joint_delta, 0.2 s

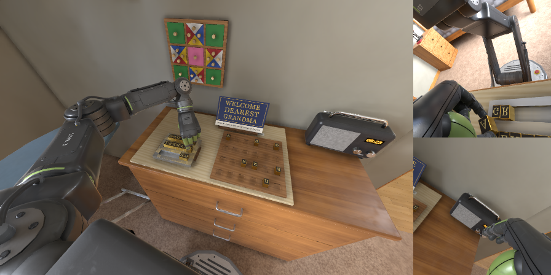R joints 116 67 -76 110 -92 96 -137, 436 -306 352, 0 0 -100, 100 0 0, 96, tips 15 -12 123, 21 106 124, 4 106 125, -13 107 122, -28 104 102. L joints 80 49 -82 77 119 -103 -110, 442 268 83, 0 -2 -100, 78 62 -1, 11, tips 15 -29 124, 16 -64 126, 7 -45 62, -10 -42 56, -22 -42 51. Torso joints 408. Base. Head 24 45. Camera 98 32 534, 65 28 -71, 40 -92 0

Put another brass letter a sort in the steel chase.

R501500500499500500500500 L516502473525467432374489t502483495i502518494m500501500r500500500l500500500 B500500500
